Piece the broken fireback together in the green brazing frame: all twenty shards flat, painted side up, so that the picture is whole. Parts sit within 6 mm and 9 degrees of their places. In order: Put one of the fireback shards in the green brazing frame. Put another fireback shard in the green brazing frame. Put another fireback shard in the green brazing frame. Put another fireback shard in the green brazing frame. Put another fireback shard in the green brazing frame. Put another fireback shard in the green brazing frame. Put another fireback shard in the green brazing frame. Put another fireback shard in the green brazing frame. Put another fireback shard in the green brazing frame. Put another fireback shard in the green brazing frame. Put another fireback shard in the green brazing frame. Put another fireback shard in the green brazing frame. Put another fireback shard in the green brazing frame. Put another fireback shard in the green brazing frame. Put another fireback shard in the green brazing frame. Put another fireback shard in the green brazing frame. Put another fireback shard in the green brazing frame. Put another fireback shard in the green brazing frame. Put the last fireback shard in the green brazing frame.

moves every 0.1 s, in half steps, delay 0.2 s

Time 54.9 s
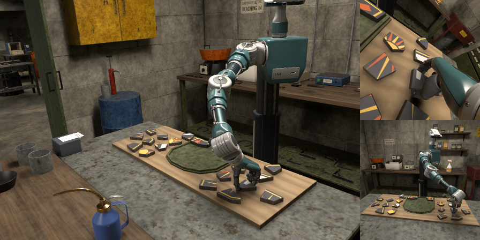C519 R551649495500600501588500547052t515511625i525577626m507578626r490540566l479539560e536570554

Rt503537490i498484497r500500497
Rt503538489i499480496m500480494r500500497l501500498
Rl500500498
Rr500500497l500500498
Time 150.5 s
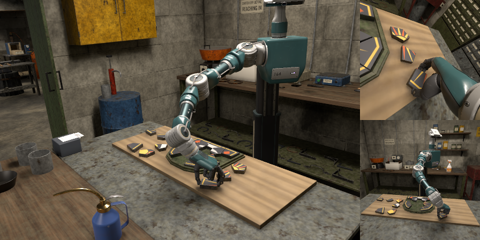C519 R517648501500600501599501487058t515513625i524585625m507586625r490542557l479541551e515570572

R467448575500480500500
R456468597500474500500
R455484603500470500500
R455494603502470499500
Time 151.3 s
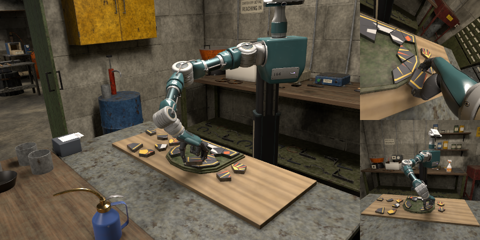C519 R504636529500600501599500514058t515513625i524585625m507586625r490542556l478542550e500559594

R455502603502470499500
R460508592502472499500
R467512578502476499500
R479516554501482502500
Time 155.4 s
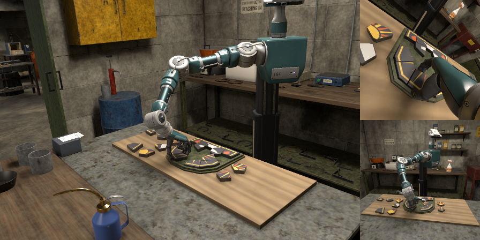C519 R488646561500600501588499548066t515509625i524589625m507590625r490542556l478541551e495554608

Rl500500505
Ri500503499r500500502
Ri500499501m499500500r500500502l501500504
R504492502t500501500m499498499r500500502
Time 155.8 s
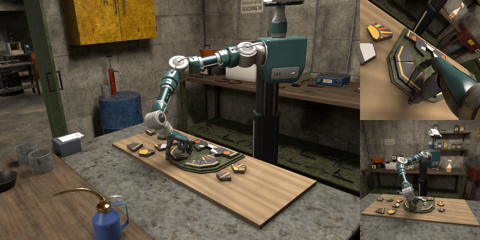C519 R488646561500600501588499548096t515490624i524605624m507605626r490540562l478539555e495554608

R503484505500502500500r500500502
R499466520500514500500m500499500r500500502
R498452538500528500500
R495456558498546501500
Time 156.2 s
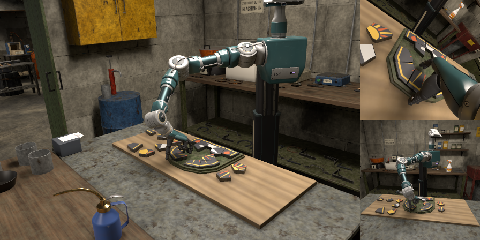C519 R489645561500600501588499548096t515490624i524603625m506604625r490540564l479539559e495554608

R494474568500558500500
R493490573500566500500
R495496572500566500500e504450568
R495496572500568500500e508454570
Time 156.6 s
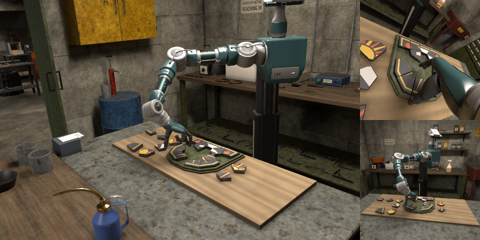C519 R488638569500600501596500527096t515490623i524602626m506604625r490540566l479539559e493544621

R495496572499568498500
R494498575499566498500
R494500575500566500500
R495502572500566500500
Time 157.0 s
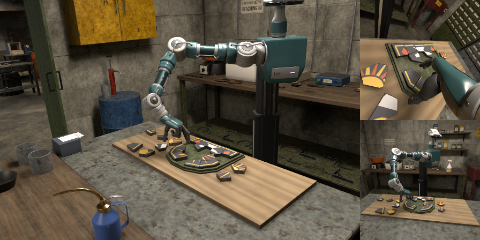C519 R487637583500600502598500480096t515490623i524602626m506604625r490540566l479539559e495533635

R495504572500566500500
R495508570498564501500
R495512565498562501500e525496566
R497516554500554500500
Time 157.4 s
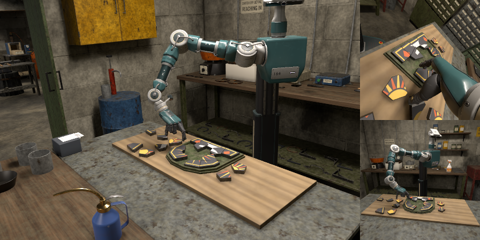C519 R485637600501600501575500434096t515490623i524602626m506604625r490540566l479539559e499525647

R499520540500544500500
R501520522500530500500
R501514509500520500500
R501508502
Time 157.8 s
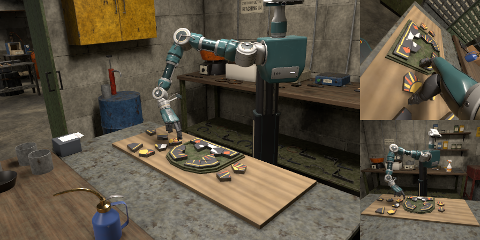C519 R484641611502600501545500411096t515490623i524602626m506604625r490540566l479539559e504525659

hold
hold
hold
hold
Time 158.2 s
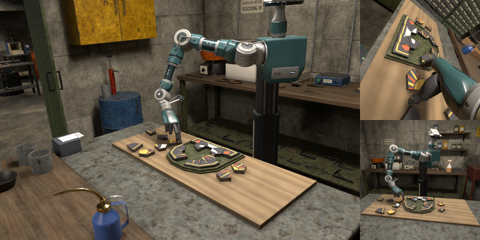C519 R484643612502600500537500407096t515490623i524602626m506604625r490540566l479539559e504526661

hold
R502498496
R501498494
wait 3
R503512498t500506501i500499500m500497500
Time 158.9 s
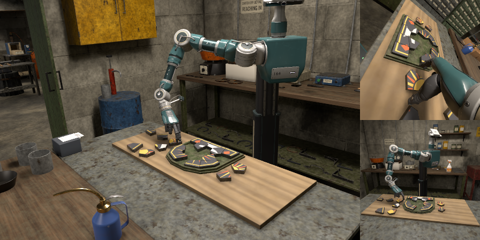C519 R484643612502600500537500407096t515490623i524602626m506604625r490540566l479539559e504526660

R503526498498500501500t500512501i500494500m500492500
R502534496t500515501i500491500m500488500
R500530497t500512500m500488500
R502518499t500511500i500492499m500488500
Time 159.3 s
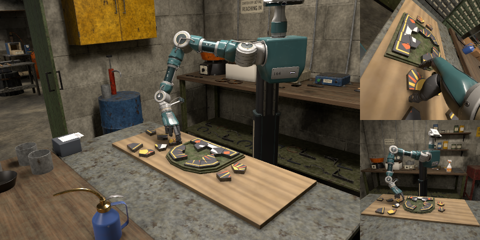C519 R484646612502600500537499407085t515498625i524597627m506599625r490540566l479539559e503528660

Rt500513500i500491500m500488500
R504500499t500513500i500490500m500488500
Rt500499500i500489500m500488500
Rt500499500i500501500m500499500
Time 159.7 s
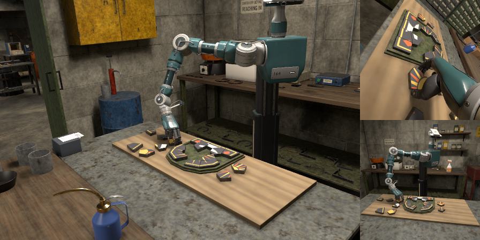C519 R484650612502600500537499407058t515512625i524586626m506583625r490540566l479539559e502531659

Rt501514498i500496499m500495498r500500499l500500499
Rt502532494i499492499m500491497r500500497l500500497
Rt503540490i499484498m500485496
Rt503536490i499483498r500500497
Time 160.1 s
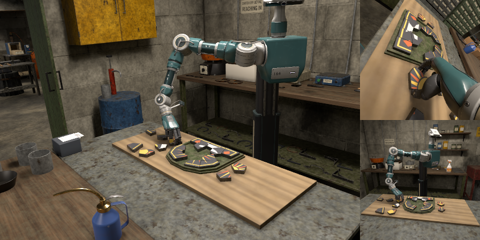C519 R484650611502600500537499407056t515511625i524583626m506580625r490540566l479539559e502531659

Rt503538489i499479497m500480495r500500497l501501498
Rl501501498
R502494499r500500497l501501498
R502490499r500501497l500500498
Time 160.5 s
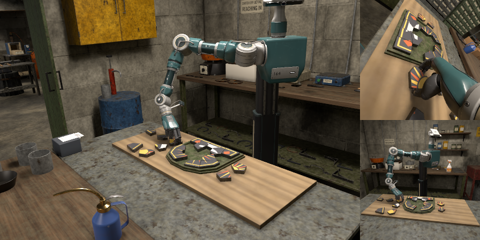C519 R484650612502600500537499407052t515515624i524583625m507580625r490540562l479540556e502532659

R503474498500496500500
R507454493500488500500t504538489i498480497r500501498l500500498
R510446483500472500500
R513452474500454500500
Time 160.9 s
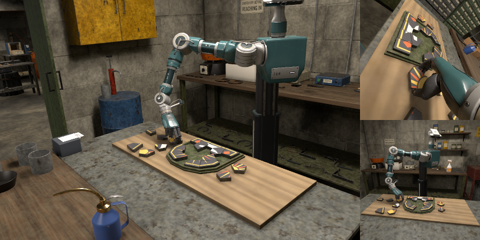C519 R484647611502600500539499408052t515515625i524583625m507580625r490541558l479540553e503530659

R516468464500438500500r500501499l500501499e482496454
R517480461500432500500e478508449
R519488462500432500500e477516447
R519490462500434500500r499501499e478520449
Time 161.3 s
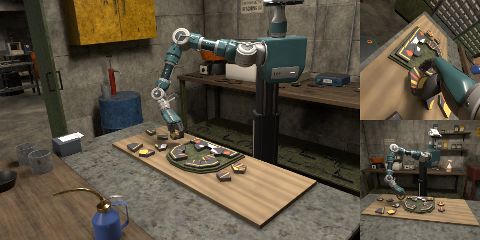C519 R487639606501600500567499426052t515515625i524583625m507580625r490542557l478541552e502524654

R519492462500434500500
R519492462501432502500
R521494463500432500500
R519496462500432500500
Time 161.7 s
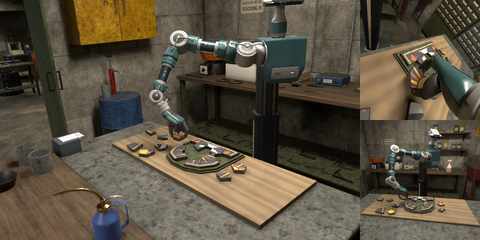C519 R489638600501600500591499459052t516515625i524583625m507580625r490542556l478541551e498527645

R519498462500434500500
R519498462500434500500
R521496463500434500500
R521496463500432500500
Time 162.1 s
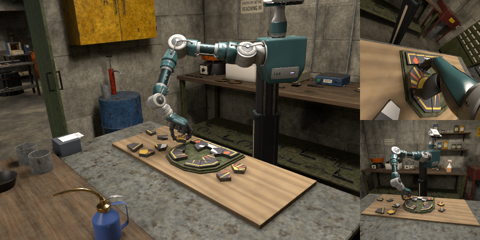C519 R493637591501600500599499511052t516515625i524583625m507580625r490542556l478541551e495531635

R521498463500432500500
R521498463501432502500
R521498463501434502500
R521498463500434500500
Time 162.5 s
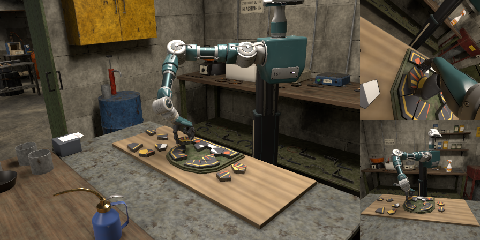C519 R496638584501600500583499555052t516515625i524583625m507580625r490542556l478541551e494537627

R519500464500432500500
R519500464500432500500
R520502466500434500500
R520504466500436500500
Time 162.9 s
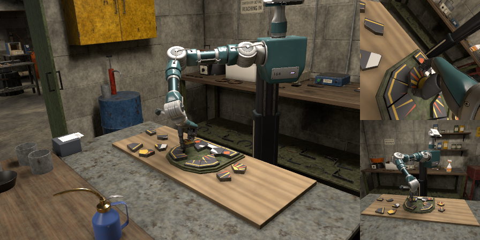C519 R499638576501600501549499587052t516515625i524583625m507580625r490542556l478541551e493544619

R516506471500440500500
R514506478501450502500
R510506486501462502500
R507506493498476501500
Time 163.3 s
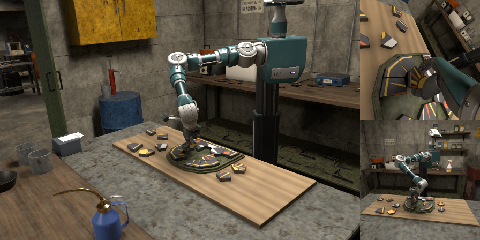C519 R502639570501600501512499599052t516515625i524583625m507580625r490542556l478541551e494550612

R504504499498486501500
hold
hold
hold
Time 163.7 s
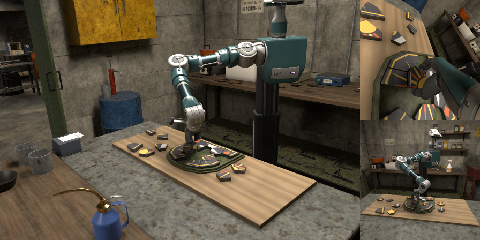C519 R503641568500600501492499600052t516515625i524583625m507580625r490542556l478541551e495553610

hold
hold
R502496506
hold
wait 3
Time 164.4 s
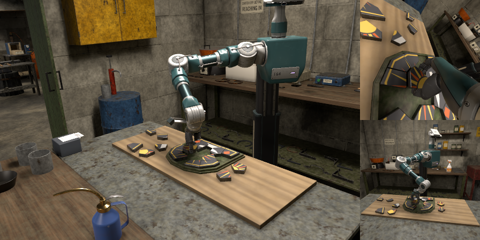C519 R503641568500600501492499600052t516515625i524583625m507580625r490542556l478541551e495552610

R502498503
R502502503500498500500
R502506503
R504506502
R501506502
R501506502
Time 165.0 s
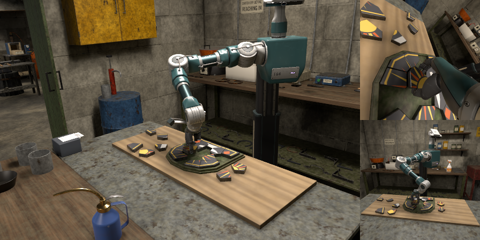C519 R503642569500600501491499600052t516515625i524583625m507580625r490542556l478541551e495553610

R500508503
R500508503t505538488m498480494
R500506503
R500506503
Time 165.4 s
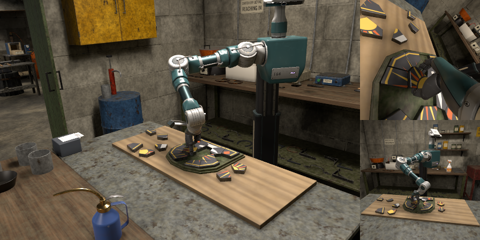C519 R503645569501600501491499600052t516515625i524583625m507580625r490542556l478541551e495554609

R501506502
R501504502t502538488m500481494
R501500502
hold
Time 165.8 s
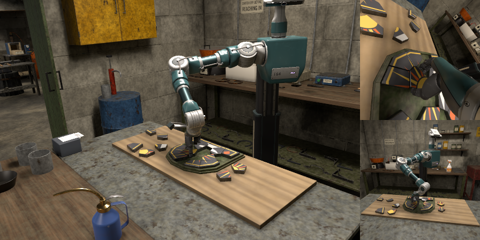C519 R502647569501600501491499600051t518515625i523583625m505579625r490542556l478541551e495555608

Rt501538489
hold
hold
hold
